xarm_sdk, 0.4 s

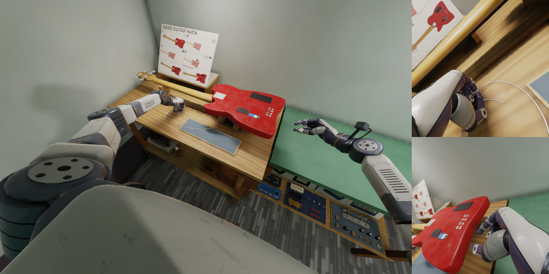R 671 -162 969, -4 91 -41, 100 4 0, 10, tips 15 29 125, 16 65 125, 6 44 74, -10 40 66, -21 39 59. L 672 493 796, 7 -1 -100, -99 13 -7, 0, tips 17 -39 106, 19 -50 108, 6 -43 72, -10 -40 63, -21 -39 57. Base. Head 26 53. Camera 116 32 1440, 54 26 -80, 44 -90 0
right.set_servo_cartesian([671.2, -162.0, 968.7, -179.6, -66.0, 92.0])
right.set_gripper_position(89)
right.move_thumb(14.9, 29.2, 124.6)
right.move_index(15.6, 64.6, 125.3)
right.move_middle(6.2, 43.9, 74.2)
right.move_ring(-9.8, 40.1, 65.8)
right.move_little(-21.4, 39.0, 59.3)
left.set_servo_cartesian([672.2, 493.5, 796.1, -175.9, 0.1, -97.2])
left.set_gripper_position(0)
left.move_thumb(17.4, -39.5, 106.5)
left.move_index(19.3, -50.0, 107.9)
left.move_middle(6.3, -43.4, 71.5)
left.move_ring(-9.9, -40.4, 63.4)
left.move_little(-21.1, -39.2, 56.9)
base.move(0.0, 0.0, 0.0)
head.move(26.0, 53.0)

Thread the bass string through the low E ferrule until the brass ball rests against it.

right.set_servo_cartesian([671.3, -161.9, 968.6, -179.5, -66.0, 92.0])
right.set_gripper_position(91)
right.move_thumb(14.8, 29.3, 124.7)
right.move_index(14.6, 64.4, 126.0)
right.move_middle(6.1, 43.8, 74.1)
right.move_ring(-9.8, 40.1, 65.9)
right.move_little(-21.3, 39.0, 59.4)
left.set_servo_cartesian([672.2, 493.4, 798.6, -175.9, 0.1, -97.2])
left.set_gripper_position(2)
left.move_thumb(18.2, -42.8, 104.9)
left.move_index(20.1, -46.5, 105.7)
left.move_middle(6.4, -43.5, 67.1)
left.move_ring(-9.9, -40.9, 59.9)
left.move_little(-21.2, -40.3, 54.2)
head.move(25.8, 53.0)
